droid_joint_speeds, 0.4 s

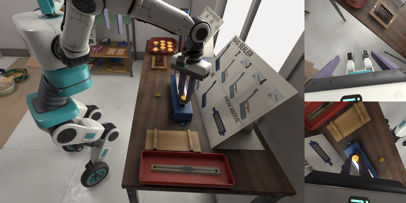R joints 1 138 -36 91 -36 66 147, 309 -596 98, 0 0 -100, -9 100 0, 24. L joints 127 13 -92 90 -54 97 -102, 373 6 210, 0 0 -100, 0 -100 0, 128. Torso joints 213. Base. Camera -115 -870 504, 51 55 -66, 74 -67 1

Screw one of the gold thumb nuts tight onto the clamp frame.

[0.01, -0.01, 0.01, 0.00, -0.02, 0.01, -0.05, 0.70, 0.00, 0.00, 0.00, 0.00, 0.00, 0.00, 0.00, 0.00, 0.000, 0.000, 0.000, 0.000]
